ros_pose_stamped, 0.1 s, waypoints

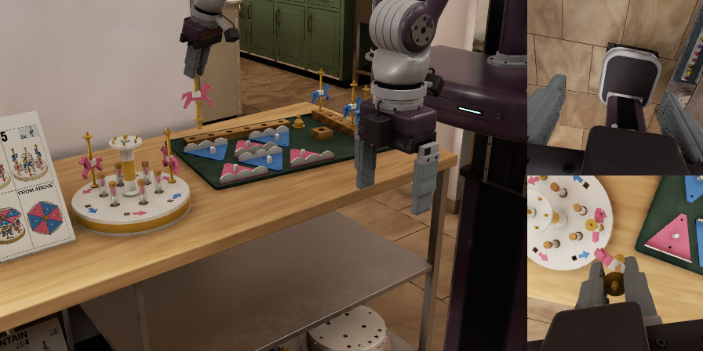R 344 -555 1125, 12 -32 -94, -92 -38 2, 21. L 440 167 1107, 0 0 -100, 0 -100 0, 94. Base. Camera 1020 697 1466, -52 -75 -40, -82 58 -2
right_pose: {position: {x: 0.3441, y: -0.5549, z: 1.1250}, orientation: {x: 0.820, y: -0.546, z: 0.140, w: 0.103}}
right_gripper: {position: 0.0205}
left_pose: {position: {x: 0.4399, y: 0.1675, z: 1.1070}, orientation: {x: -1.000, y: 0.000, z: 0.001, w: 0.001}}
left_gripper: {position: 0.0940}
base: {forward: 0.0000, left: 0.0000, turn_left: 0.000}

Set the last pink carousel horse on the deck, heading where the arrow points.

right_pose: {position: {x: 0.4044, y: -0.5431, z: 1.1247}, orientation: {x: 0.829, y: -0.531, z: 0.144, w: 0.097}}
right_gripper: {position: 0.0117}
left_pose: {position: {x: 0.4398, y: 0.1674, z: 1.1070}, orientation: {x: -1.000, y: 0.000, z: 0.001, w: 0.001}}
base: {forward: 0.0009, left: -0.0005, turn_left: 0.000}
